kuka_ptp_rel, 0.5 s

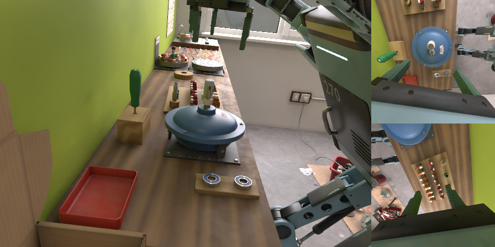R joints 156 54 -106 102 -66 99 -39, 475 -302 285, 0 0 -100, 100 -7 0, 60. L joints 147 8 -90 89 -63 94 -25, 433 -32 291, 1 -1 -100, -95 30 -1, 110. Torso joints 374. Base. Camera 484 689 387, 1 -91 -42, -99 -5 9

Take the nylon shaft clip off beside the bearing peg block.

L: PTP_REL {A1 -1.08, A2 0.34, A3 -2.40, A4 2.11, A5 -1.19, A6 -3.03, A7 8.68}
L: GRIP(60.3)
SET_base({forward 0.4, left 0.2, turn_left 0.00})
